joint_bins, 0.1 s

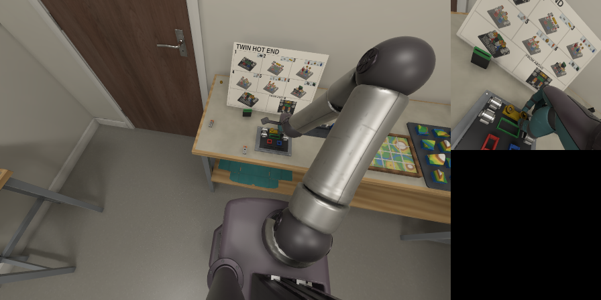R joints 18 48 16 117 21 -26 -27, 541 -24 43, 5 -1 -100, 99 -11 5, 5, tips 15 33 125, 16 62 126, 6 44 74, -10 40 65, -21 40 59. Torso joints 774. Base. Camera 6 162 791, 46 7 -88, 14 -99 0

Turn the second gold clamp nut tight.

128 128 128 128 128 128 128 30 127 127 128 128 129 128 128 128 128 128 128 128 128 128 128 128 128 128 128
